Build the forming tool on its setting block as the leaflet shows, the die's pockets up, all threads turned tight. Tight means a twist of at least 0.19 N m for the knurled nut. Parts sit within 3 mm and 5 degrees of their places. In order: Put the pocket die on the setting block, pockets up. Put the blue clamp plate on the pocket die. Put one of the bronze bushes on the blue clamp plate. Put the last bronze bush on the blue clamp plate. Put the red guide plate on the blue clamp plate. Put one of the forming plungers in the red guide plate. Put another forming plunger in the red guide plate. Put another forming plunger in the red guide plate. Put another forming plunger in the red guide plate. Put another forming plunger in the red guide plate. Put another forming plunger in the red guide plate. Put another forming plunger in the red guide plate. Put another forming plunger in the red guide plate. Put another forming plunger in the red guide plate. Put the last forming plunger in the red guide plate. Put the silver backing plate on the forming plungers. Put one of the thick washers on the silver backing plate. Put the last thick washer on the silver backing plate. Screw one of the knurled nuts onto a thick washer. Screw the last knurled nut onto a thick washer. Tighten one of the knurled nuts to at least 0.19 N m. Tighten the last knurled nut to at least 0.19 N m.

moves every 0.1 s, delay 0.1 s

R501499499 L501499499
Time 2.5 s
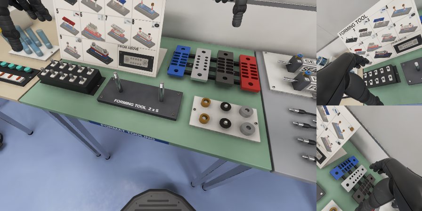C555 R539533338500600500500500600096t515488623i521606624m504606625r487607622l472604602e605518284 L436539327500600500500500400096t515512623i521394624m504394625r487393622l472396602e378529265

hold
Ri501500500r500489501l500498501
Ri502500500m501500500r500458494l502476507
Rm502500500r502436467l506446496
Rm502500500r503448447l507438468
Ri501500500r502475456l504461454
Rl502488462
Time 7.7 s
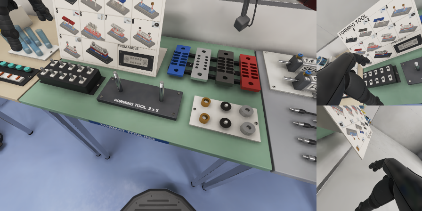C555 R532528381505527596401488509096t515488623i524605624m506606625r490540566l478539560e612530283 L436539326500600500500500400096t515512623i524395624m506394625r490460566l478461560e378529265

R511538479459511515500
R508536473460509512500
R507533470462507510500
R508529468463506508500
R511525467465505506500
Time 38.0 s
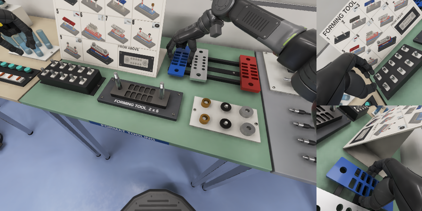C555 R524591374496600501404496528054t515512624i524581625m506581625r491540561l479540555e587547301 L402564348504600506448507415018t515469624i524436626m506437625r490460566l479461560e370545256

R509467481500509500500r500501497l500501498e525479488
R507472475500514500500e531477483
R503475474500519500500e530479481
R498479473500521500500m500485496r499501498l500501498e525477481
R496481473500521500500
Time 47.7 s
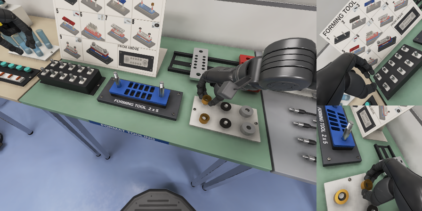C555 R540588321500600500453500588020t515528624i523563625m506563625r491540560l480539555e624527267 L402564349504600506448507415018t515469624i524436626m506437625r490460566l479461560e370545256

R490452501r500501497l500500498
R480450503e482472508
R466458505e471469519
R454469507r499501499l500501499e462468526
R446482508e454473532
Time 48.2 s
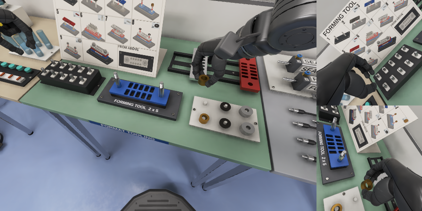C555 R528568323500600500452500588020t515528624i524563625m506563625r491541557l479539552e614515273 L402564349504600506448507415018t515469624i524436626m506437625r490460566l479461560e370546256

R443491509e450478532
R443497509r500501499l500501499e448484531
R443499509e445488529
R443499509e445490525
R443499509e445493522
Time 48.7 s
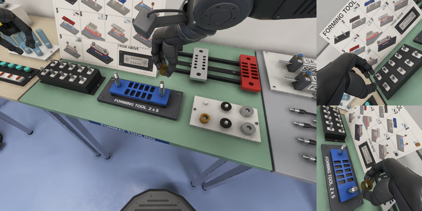C555 R501566328500600499452501588020t515528624i524563625m506563625r490542556l478541551e589507287 L402564349504600506448507415018t515469624i524436626m506437625r490460566l479461560e370545256

R445499509e446497519
R448498509e449499515
R454499507e453501511
R461500506e460503508
R469502504e468504506
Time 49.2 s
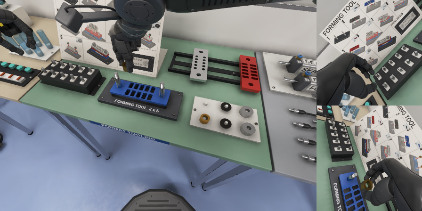C555 R477566332500600499452501588020t515528624i524563625m506563625r490542556l478541551e566506294 L402564349504600506448507415018t515469624i524436626m506437625r490460566l479461560e371545256

R478505503
R486505501
hold
hold
hold
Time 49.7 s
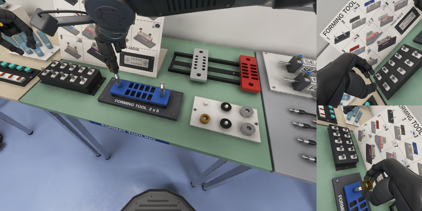C555 R470568333500600499452500588020t515528624i524563625m506563625r490542556l478541551e559508295 L402564349504600506448507415018t515469624i524436626m506437625r490460566l479461560e371545256

hold
hold
R501500499
R502502498
R502506498
R502510498
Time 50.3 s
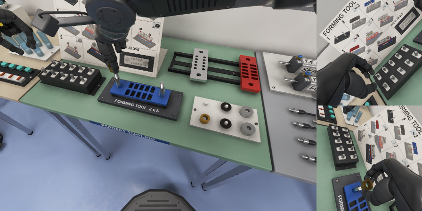C555 R470569333500600500452500588020t515528624i524563625m506563625r490542556l478541551e560508295 L402564349504600506448507415018t515469624i524436626m506437625r490460566l479461560e371545256

R501517499
R501522499
R501526499e496511506
R501527499e496508504
R501524499e495508504
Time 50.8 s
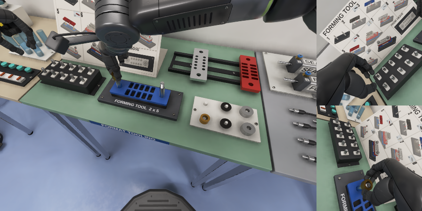C555 R470579333500600500452500588020t515528624i524562625m506563625r490542556l478541551e559512298 L402564349504600506448507415018t515469624i524436626m506437625r490460566l479461560e371546256

R500517499t501513497i499494498m500494498r499501499l500501500
R500510499
R501506499
hold
hold
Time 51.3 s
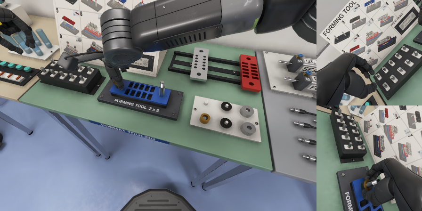C555 R470585333500600500452500588020t515527624i524562625m506563625r489543556l478542551e558514298 L402564348504600506448507415018t515469624i524436626m506437625r490460566l479461560e371545256

hold
Rt501507498i499497499m500497499
R501498500t500499500i500499500m500499500
Ri500501500m500501500
R501496499t500499500i500502500m500502500
R501485499t500499500i500503500m500503500
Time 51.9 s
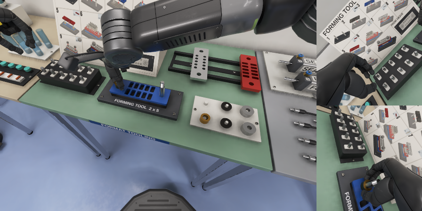C555 R470585333500600500453500588024t515525624i524564625m506564625r489543556l478542551e558514298 L402564348504600506448507415018t515469624i524436626m506437625r490460566l479461560e371545256

R503471498500499501500t500498500i500503500m500503500
R513460494500496501500t500492500i500509500m500509500r500499504l501498502
R527460488500492500500t500491500i500511500m500511500l500499503e533484489
R542472481501489500500t500493500r500498507l501498506e548488487
R553487477500488500500i500505500l500500504e558496486
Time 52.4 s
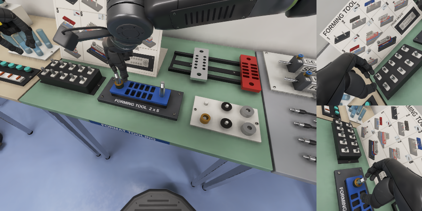C555 R478571330499600500445500584044t515517624i524575625m506576625r490541560l478540554e570508294 L402564349504600506448507415018t515469624i524436626m506437625r490460566l479461560e371545256

R559499474500488500500r500500504l500500502e564505484
R560502474500488500500r500500502l500500502e564511481
R558507474500488500500r500500502e563516478
R559510474499488499500e562520474
R558515474499488499500r500500502l501500501e559525471
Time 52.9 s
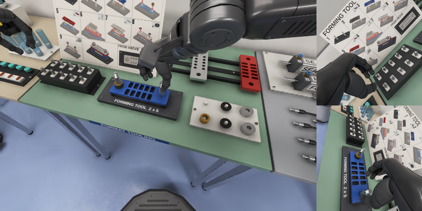C555 R506572317499600501430499571046t515516624i524577625m506577625r490541565l478540558e601513284 L402564349504600506448507415018t515469624i524436626m506437625r490460566l479461560e370545256

R556518475499488499500e556527467
R557526475498489498500m498487499
R557533475497490497500l500499501
R553536477496492496500m495454503
R545534480495494495500m493433509
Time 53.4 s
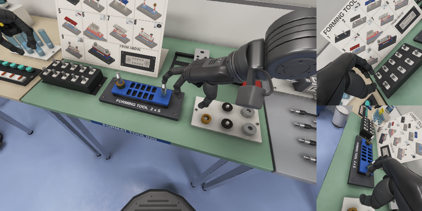C555 R529579308495600505417494556073t515516624i524577625m510631614r490541566l478539559e626528266 L403565349504600506448507415018t515469624i524436626m506437625r490460566l479461560e372545256

R530534485494496495500m495433507
R511520495m500489499
R501512498499499498500m501505502l501500500
Rm501510503
R501500499
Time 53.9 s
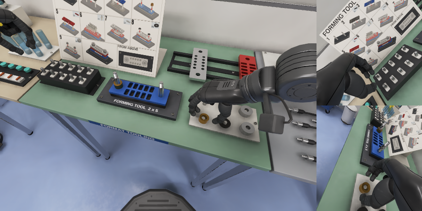C555 R535589304499600500415499552045t515516624i524577625m506574624r490541566l479539560e629534262 L402564349504600506448507415018t515469624i524436626m506437625r490460566l479461560e370546256

hold
hold
hold
hold
R500500500
hold
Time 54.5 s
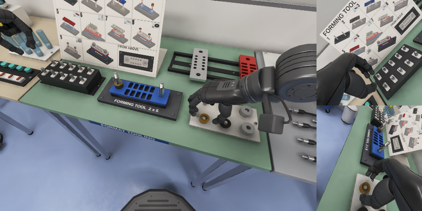C555 R535589304500600500415500553046t515516624i524577625m506577625r490541566l479539560e629534262 L402564349504600506448507415018t515469624i524436626m506437625r490460566l479461560e370546256

hold
hold
R502504501t500504500i500498500m500498500
R504509503500499500500t500506500i500496500m500496500
R504511503m500496500
R502508501t500501500i500500501m500499500
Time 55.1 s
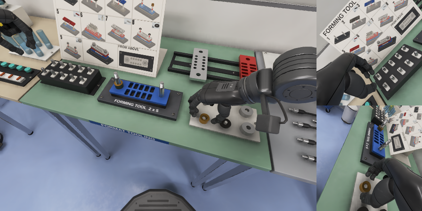C555 R536593306500600500415500552038t515521624i524574625m506574625r490541566l479539560e629536263 L402564349504600506448507415018t515469624i524436626m506437625r490460566l479461560e370546256

Rt501507499i500497500m500497500r500500498l500500499
Rt500501500i500499500m500499500r500499500l500501500
Rt501508498i500495499m500496499r500500498l500500499
Rt499497500i500499500m500500501r500500501l500500501
hold
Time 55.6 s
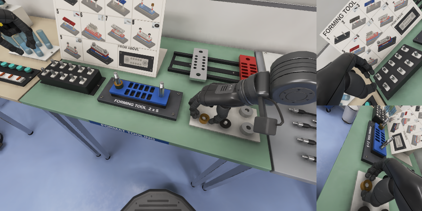C555 R536594306500600500415500552030t516526623i524571625m506571625r490540565l478539559e629536263 L402564349504600506448507415018t515469624i524436626m506437625r490460566l479461560e370546256

Rt499501501i500497500m500496500
Rt500503501i500496500m500494500
Ri500496500
Rt500504500i500496500m500495500
Rt500505500i500496500m500495500
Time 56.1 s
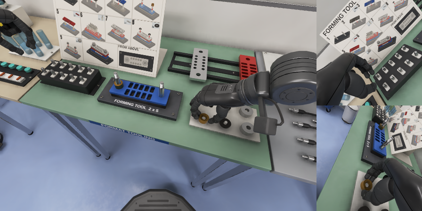C555 R536594306500600500415500552025t515527625i524567625m506566626r490540566l478539560e629536263 L402564349504600506448507415018t515469624i524436626m506437625r490460566l479461560e370546256

Rt500505500i500496500m500495500
Rt500500499i500496500m500500499
R501500499t500505499i500499500m500497499
Rt501513496i499496498m500494497r500500497l501500498e498496500
Rt502520495i499494498m500491497
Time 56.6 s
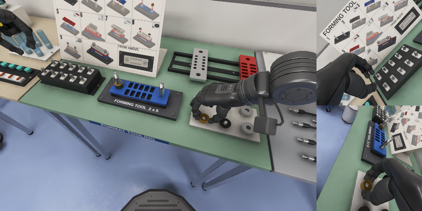C555 R536594306500600500415500552021t515528624i524564625m506564626r490540566l478539560e629536263 L402564349504600506448507415018t515469624i524436626m506437625r490460566l479461560e370546256

R500498499t501515496i499495498m500492497r500500497l501501497
R500496499r500500497l501500497
R500490499i499494498r500500497l501500497
R501482499r500500497l500500498
R500471500500503500500r500500497l500500498
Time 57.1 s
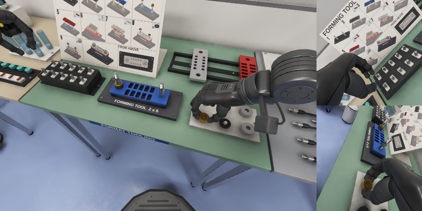C555 R536591306500600500415500552020t515529624i524564625m507564626r490540561l479539555e629534263 L402564349504600506448507415018t515469624i524436626m506437625r490460566l479461560e370546256

R498460501500508500500
R492453504500512500500t501515496m499491497r500501497l500501498
R483450509500516500500t501517495i499493498m499490496l500501498e481466512
R471457515500517500500t501519494i499492498m499489496r500501498e470460523
R460469521500518500500t501520494r500501498l500501498e458458532
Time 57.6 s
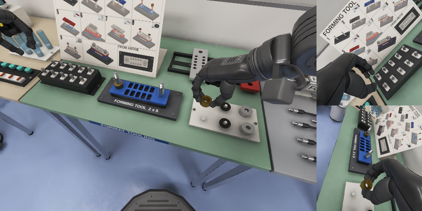C555 R530570309500600500427500568020t515529624i524564625m506564626r490541557l478540552e622522266 L402564349504600506448507415018t515469624i524436626m506437625r490460566l479461560e370546256

R455482524500517500500i498492498e451463536
R454492524500517500500r500501499l500501499e448468534
R459498521500515500500
R465500518500513500500
R473502515501510501500
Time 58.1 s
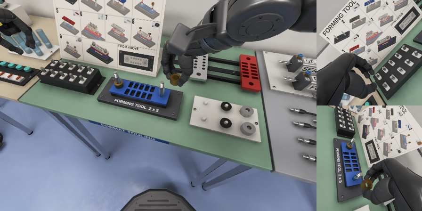C555 R510566320500600499446501584019t515530624i523564625m506564626r490542556l478542551e600508280 L402564348504600506448507415018t515469624i524436626m506437625r490460566l479461560e370545256

R480505511501507501500
R488507506501504500500
R496503502500502500500
R500500500
hold
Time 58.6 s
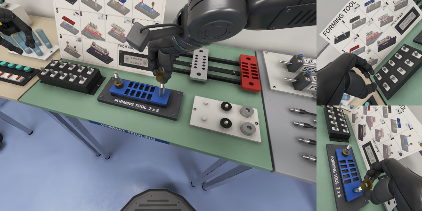C555 R504568323500600499452501588019t515530624i523564625m506564626r490542556l478542551e593507285 L402564348504600506448507415018t515469624i524436626m506437625r490460566l479461560e370545256

hold
R502500497501500500500
R502502496502500500500
R503506496
R502510498
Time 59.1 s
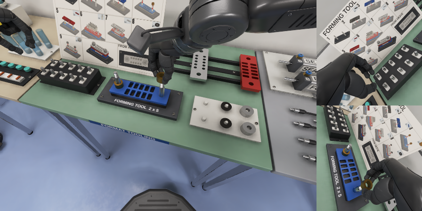C555 R504569322500600501452499588019t515530624i523564625m506564626r490542556l478542551e593507285 L402564348504600506448507415018t515469624i524436626m506437625r490460566l479461560e370545256

R501516499e496504505
R501522499e496505506
R501526498
R501526498
R501523499
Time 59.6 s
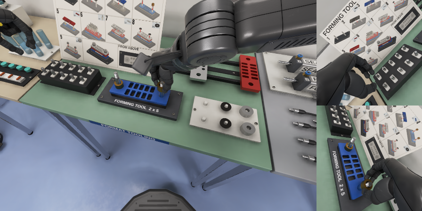C555 R505580323500600501452499588019t515530624i523564625m506564626r490542556l478542551e592511288 L402564349504600506448507415018t515469624i524436626m506437625r490460566l479461560e370545256

R500518499
R501511499
R501506499
Rt500519494i499491497m500489495r499501500
hold
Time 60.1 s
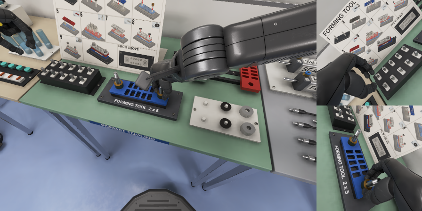C555 R505586323500600501452499588019t515530624i523564625m506564626r490542556l478542551e592513290 L402564349504600506448507415018t515469624i524436626m506437625r490460566l479461560e370545256

hold
Rt501514496i499494498m500491497
R501498499t500505499i500498500m500497499
Rt500499500i500501500m500501500
R501496499t500499500i500502500m500501500
R501486499t500499500i500502500m500502500
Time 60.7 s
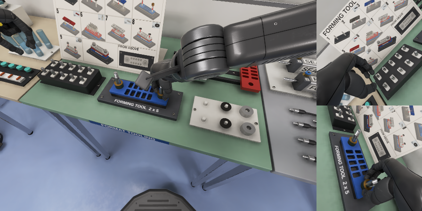C555 R505585322500600501452499588023t514527625i524565625m506566626r489543556l478542551e592513290 L402564349504600506448507415018t515469624i524436626m506437625r490460566l479461560e370545256

R504474501t500498500i500503500m500502500e504487490
R514464505501496500500t500495500i500505500m500506500r500499501l500499501
R526463509500491500500t501489500i500511500m500510500r500500503
R540474514500487500500t501485499i500515500m500514499r500499504l501498505
R551489519499486500500t501483499i500518500m500516499r501497504l501499503
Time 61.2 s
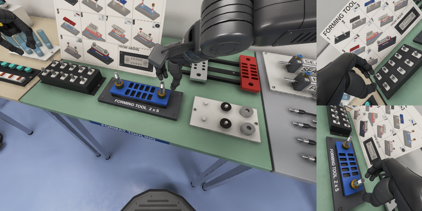C555 R513572326500600501444499583043t515518625i524576625m506576626r490542559l478540553e602511282 L402564349504600506448507415018t515469624i524436626m506437625r490460566l479461560e371546256

R556501521500486500500t500487500m500513500r500498506l501499503
R557505521500486500500m500508500r500499505l501499505e538529479
R556505520500485500500e533527479
R556505520500485499500t500499500r500500502
R556505521500485499500r500500501
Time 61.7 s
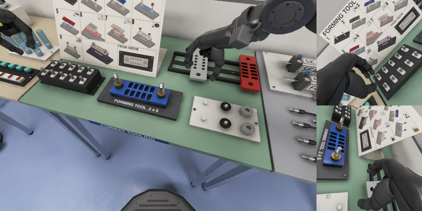C555 R539574336500600500427499568069t515505624i524589625m506589625r490540565l479539559e620525272 L402564349504600506448507415018t515469624i524436626m506437625r490460566l479461560e370546256

R556506521500485500500
R557506521500485500500
R556506521500485500500e508515496
R556505521500486499500
R555505521500486499500
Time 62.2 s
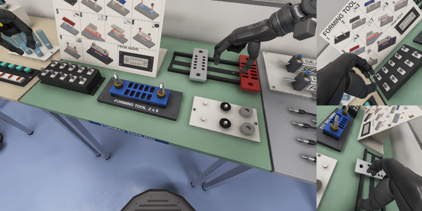C555 R565577346499600500413500549069t515505624i524589625m506589625r490540566l479539559e625535269 L402564349504600506448507415018t515469624i524436626m506437625r490460566l479461560e370546256

R552507519501486499500
R546510517501487500500
R536516513500489500500
R525521509500491499500e492507513
R514524504500494499500e495505508
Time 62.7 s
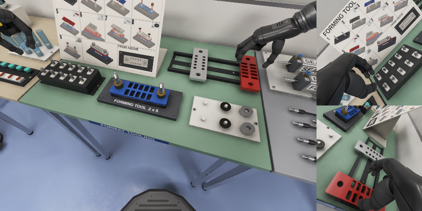C555 R585583354499600499405499531069t515505624i524589625m506589625r490540566l479539559e622540274 L402564349504600506448507415018t515469624i524436626m506437625r490460566l479461560e370545256

R506520501e498505504
R502512500
hold
R500500499
hold
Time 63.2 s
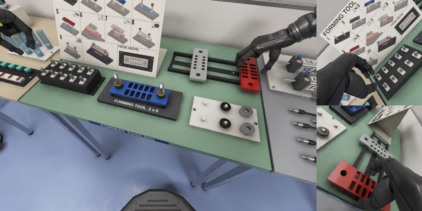C555 R587589354500600500404500529069t515505624i524589625m506589625r490540566l479539559e622542275 L402564349504600506448507415018t515469624i524436626m506437625r490460566l479461560e370545256

hold
R500504501t500501500i500499500m500499500
R500508503
R500510503
R501507502
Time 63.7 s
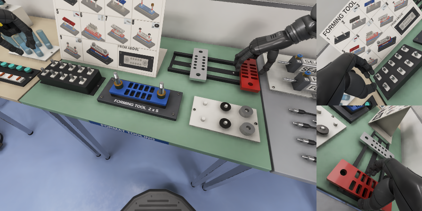C555 R587592355500600499404500529068t515505624i524588625m506588625r490540566l479539559e621543276 L402564349504600506448507415018t515469624i524436626m506437625r490460566l479461560e370546256

R501504500
R500501499
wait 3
Rt500505500i500494500m500495500
hold
Rt500505500i500494500m500495500
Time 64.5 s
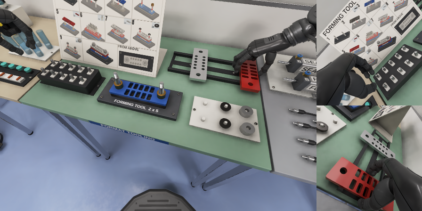C555 R587593356500600500404500529063t515507624i524585625m506586625r490540566l479539559e621543276 L402564349504600506448507415018t515469624i524436626m506437625r490460566l479461560e370546256

Rt500499500i500495500m500495500
Ri500495500m500495500
Ri499500500m500495500
Rm500495500
Rt500508500i499497500m500498499
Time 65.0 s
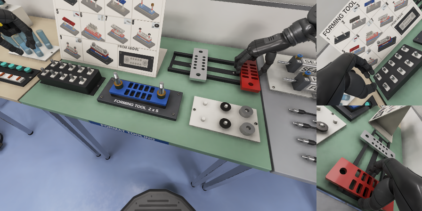C555 R587593356500600500404500529059t515506624i523581625m506579626r490540566l479539559e621543276 L402564349504600506448507415018t515469624i524436626m506437625r490460566l479461560e370546256

Rt501520499i500491499m500494498r500501498l500501498
Rt502530496i499485498m500489497r500500497l501500497
R500498499t502530495i499486498m500486497l501500497
R500496499t502531494i499484497m499485496r500500497l501501497
R500490499r500500497l501500497
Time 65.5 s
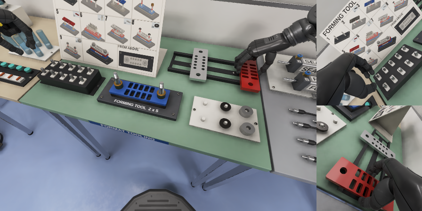C555 R587593356500600499404500529054t515510624i524579625m507579625r490540563l479539556e621543276 L402564349504600506448507415018t515469624i524436626m506437625r490460566l479461560e370546256

R500481499t502530495m499484496l500500498
R499469499501502500500r500500497l500500498
R496459498501507500500
R489453496500513500500e503480492
R480454493500518500500m500485496r500501498l500501498e505478488
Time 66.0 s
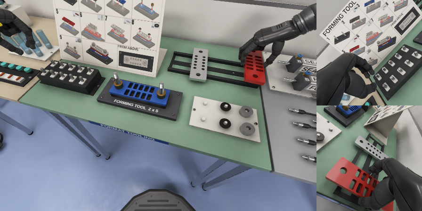C555 R585579355500600500407500537054t515510625i524579625m506579625r490540559l479540553e622538274 L402564348504600506448507415018t515469624i524436626m506437625r490460566l479461560e370545256

R470462491500520500500e505481488
R461472489500520500500e503484489
R455483487500520500500r500501499l500501499e501484492
R452491485500520500500e498484496
R451496485500521501500e496484498
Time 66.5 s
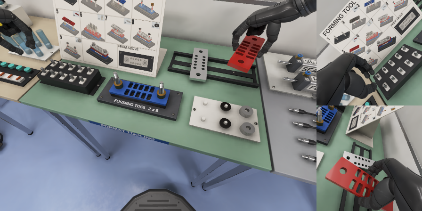C555 R567568351501600500424500565054t515510625i524579625m507579625r490541557l478541551e623530269 L402564349504600506448507415018t515469624i524436626m506437625r490460566l479461560e370546256

R451498485500521501500r499501499l500501500e491481503
R451498485500521501500
R451497485500520500500
R452498485500521500500
R451498486500521501500
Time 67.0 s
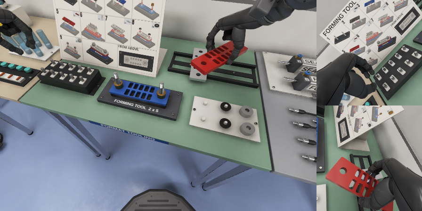C555 R544567344501600500449500586054t515510625i524579625m507579625r490542556l478542551e617519272 L402564349504600506448507415018t515469624i524436626m506437625r490460566l479461560e370545256

R452498486500521501500e464470518
R451498485500521501500e458469519
R452497485500521500500e453470519
R452498485500520501500e449474519
R452498486500520501500e444475517
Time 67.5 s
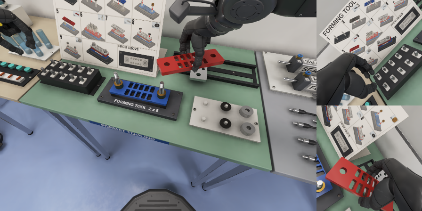C555 R521567338500600500481500598054t515510625i524579625m507579625r490542556l478542551e598506281 L402564349504600506448507415018t515469624i524436626m506437625r490460566l479461560e370545256

R452498486500521501500e440478515
R452498486500521500500e437482513
R452498485500521500500e436485509
R456498486500519500500e439489506
R461499487500517501500e446493503
